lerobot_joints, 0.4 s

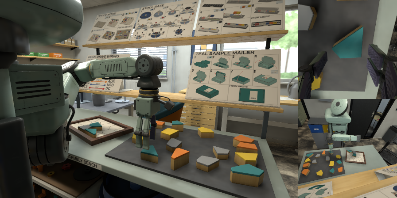R joints -45 110 65 133 58 94 -7, 490 -147 73, 0 1 -100, -100 -5 0, 71. Torso joints 581. Base. Camera 11 -396 310, 87 45 -18, 46 -89 1
{"j1.pos": -44.7, "j2.pos": 110.1, "j3.pos": 64.5, "j4.pos": 132.9, "j5.pos": 58.0, "j6.pos": 93.9, "j7.pos": -6.6, "grip.pos": 59, "t1.pos": 581.2, "forward.pos": 0.0, "left.pos": 0.0, "turn_left.pos": 0.0}

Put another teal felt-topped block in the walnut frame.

{"j1.pos": -44.2, "j2.pos": 108.7, "j3.pos": 64.8, "j4.pos": 133.3, "j5.pos": 59.1, "j6.pos": 94.1, "j7.pos": -7.3, "grip.pos": 59, "t1.pos": 581.6, "forward.pos": 0.0, "left.pos": 0.1, "turn_left.pos": 0.0}
